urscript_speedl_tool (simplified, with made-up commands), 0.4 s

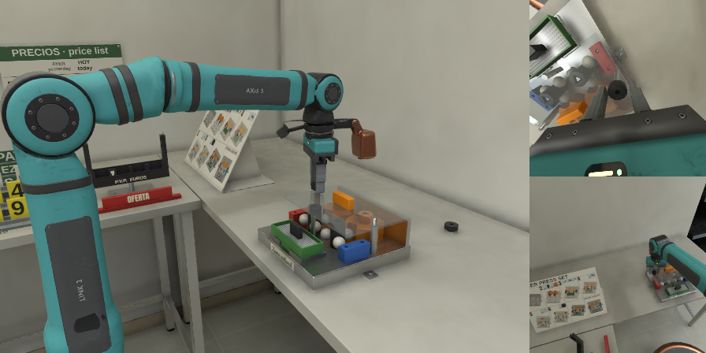R 121 330 908, 0 100 0, -15 0 99, 38. Camera 446, -1 32 95, 100 3 0

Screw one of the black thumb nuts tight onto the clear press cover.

speedl(in_tool([0.000, 0.000, -0.002, 0.01, -0.01, -2.02]), a=5)
rq_move(167)
